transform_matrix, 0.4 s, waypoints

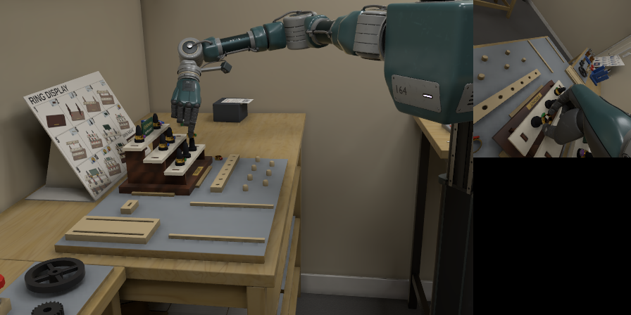R 418 -496 129, 12 -4 -99, 31 95 0, 9, tips 15 29 125, 16 62 126, 7 44 68, -10 42 60, -21 41 55. Base. Camera 782 802 478, -34 -89 -30, -93 37 -4
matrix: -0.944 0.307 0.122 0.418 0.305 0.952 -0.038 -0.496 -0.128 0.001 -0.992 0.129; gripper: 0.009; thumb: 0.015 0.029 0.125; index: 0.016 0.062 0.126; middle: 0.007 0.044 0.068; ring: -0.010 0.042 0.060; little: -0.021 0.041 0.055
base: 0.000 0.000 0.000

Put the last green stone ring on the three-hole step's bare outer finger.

matrix: -0.944 0.307 0.123 0.417 0.304 0.952 -0.039 -0.496 -0.129 0.001 -0.992 0.100; gripper: 0.000; thumb: 0.016 0.036 0.123; index: 0.016 0.056 0.124; ring: -0.010 0.042 0.059; little: -0.020 0.040 0.055
